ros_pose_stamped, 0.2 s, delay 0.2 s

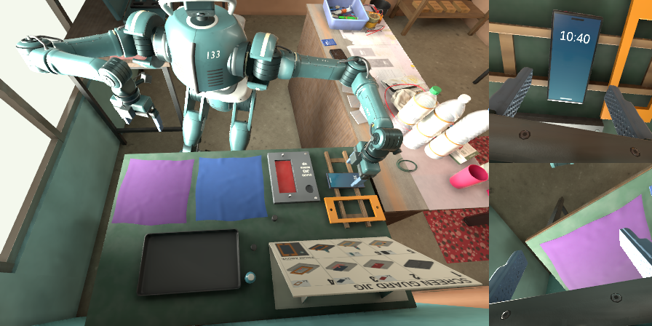R 323 -141 179, 0 0 -100, 0 100 0, 110. L 268 619 88, 0 0 -100, 98 18 0, 86. Base. Camera 727 297 798, -48 -9 -87, -24 97 4
right_pose: {position: {x: 0.3229, y: -0.1408, z: 0.1794}, orientation: {x: 0.000, y: -1.000, z: 0.000, w: 0.000}}
right_gripper: {position: 0.1100}
left_pose: {position: {x: 0.2685, y: 0.6193, z: 0.0883}, orientation: {x: 0.641, y: 0.768, z: 0.001, w: 0.001}}
left_gripper: {position: 0.0863}
base: {forward: 0.0000, left: 0.0000, turn_left: 0.000}

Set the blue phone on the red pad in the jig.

right_pose: {position: {x: 0.3230, y: -0.1408, z: 0.1794}, orientation: {x: 0.000, y: -1.000, z: 0.000, w: 0.000}}
left_pose: {position: {x: 0.2626, y: 0.6332, z: 0.0889}, orientation: {x: 0.607, y: 0.795, z: 0.003, w: -0.003}}
